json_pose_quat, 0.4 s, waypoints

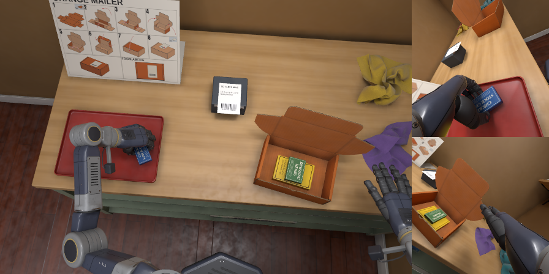R 481 -203 1067, 25 9 -97, 91 32 26, 28, tips 55 104 75, 27 143 97, 5 150 106, -18 144 97, -40 123 85. L 432 491 888, -1 0 -100, -68 73 0, 40, tips 16 -19 124, 21 -74 125, 4 -74 125, -12 -73 122, -28 -70 109. Base. Camera 191 168 1941, 32 12 -94, 37 -93 1
{"right": {"position": [0.481, -0.203, 1.067], "rotation": [0.076, 0.573, 0.809, 0.107], "gripper": 0.028, "thumb": [0.055, 0.104, 0.075], "index": [0.027, 0.143, 0.097], "middle": [0.005, 0.150, 0.106], "ring": [-0.018, 0.144, 0.097], "little": [-0.040, 0.123, 0.085]}, "left": {"position": [0.432, 0.491, 0.888], "rotation": [0.004, 0.366, -0.931, -0.001], "gripper": 0.040, "thumb": [0.016, -0.019, 0.124], "index": [0.021, -0.074, 0.125], "middle": [0.004, -0.074, 0.125], "ring": [-0.012, -0.073, 0.122], "little": [-0.028, -0.070, 0.109]}, "base": [0.000, 0.000, 0.000]}

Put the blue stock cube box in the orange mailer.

{"right": {"middle": [0.005, 0.153, 0.102], "ring": [-0.018, 0.145, 0.098], "little": [-0.040, 0.124, 0.084]}, "left": {"position": [0.441, 0.462, 0.936], "rotation": [0.002, 0.399, -0.917, -0.001], "gripper": 0.025, "thumb": [0.016, -0.040, 0.119], "index": [0.020, -0.061, 0.123], "middle": [0.004, -0.067, 0.123], "ring": [-0.012, -0.071, 0.121], "little": [-0.028, -0.069, 0.109]}}
